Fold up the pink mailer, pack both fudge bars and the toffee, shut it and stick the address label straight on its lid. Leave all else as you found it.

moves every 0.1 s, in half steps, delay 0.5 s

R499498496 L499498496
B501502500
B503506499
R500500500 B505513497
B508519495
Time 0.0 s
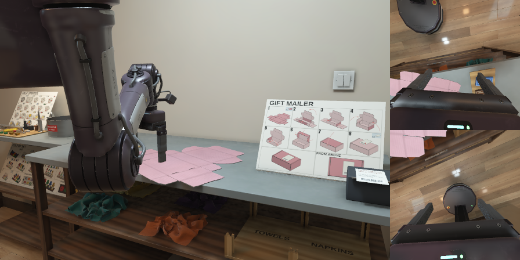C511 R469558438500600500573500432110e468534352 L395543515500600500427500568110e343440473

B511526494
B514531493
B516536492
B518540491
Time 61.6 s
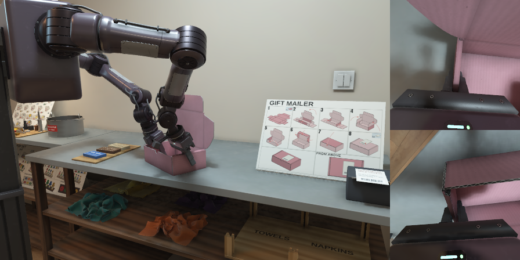C511 R498588519539588526446499584010e498485443 L464593567534591525559500420009e389488587

hold
hold
hold
hold
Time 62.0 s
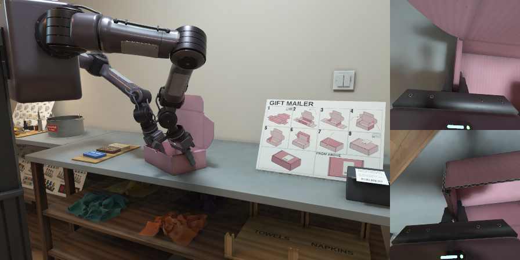C511 R498588519539588526446499584010e498485443 L464593567534591525559500419009e389488587

R506510495
R504520499
R501532502e495514525
R500540503
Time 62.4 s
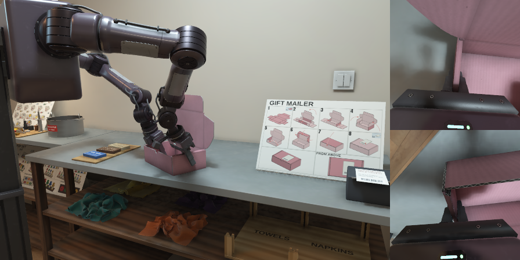C511 R498588519539588526446499584010e498485443 L464593567534591525559500419009e389488587

R498542501
R500544500
R500548500
R501546502497502497500
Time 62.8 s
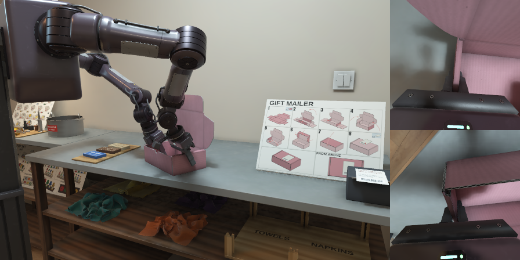C511 R498589519540588526446499584011e498485444 L464593567534591525559500419009e389489587

R501548502
hold
R503546503
hold
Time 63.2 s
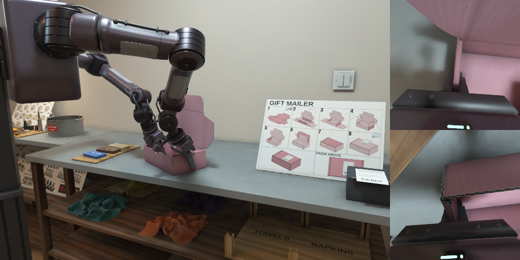C511 R498592519538589526446499584011e498486445 L464593567534591525559500419009e389489587

hold
hold
hold
hold
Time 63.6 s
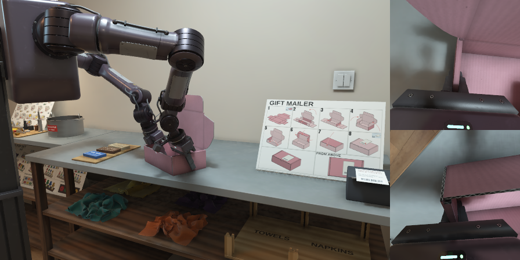C511 R498592519536590524446499584011e498486445 L464593567534591525559500419009e389489587

R504530505504502489520
R504518505
R504516505
R501508504
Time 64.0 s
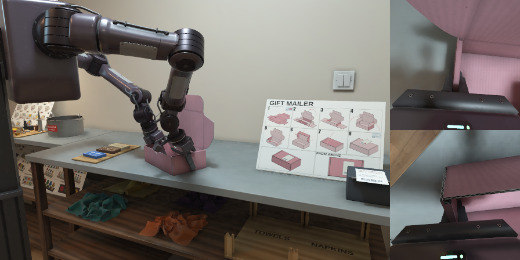C511 R498593519535590524446499584010e498486445 L464593567534591525559500419009e389489587

R492470496505502491500
R480424485504498492500
R480396478502496493500e509448470
R481398474503498500505e505448462
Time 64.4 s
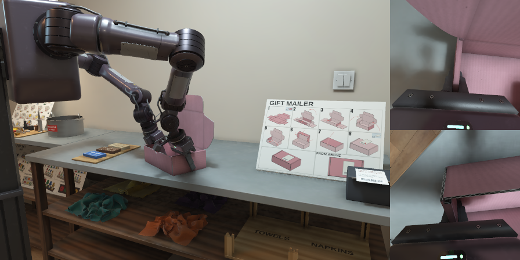C511 R498592519536590524445499584029e498486445 L464593567534591525559500419009e389489587

R498418476515514524500e506462418
R515436477529532551507e496478374
R526442479535540565500
R530444480537540568503
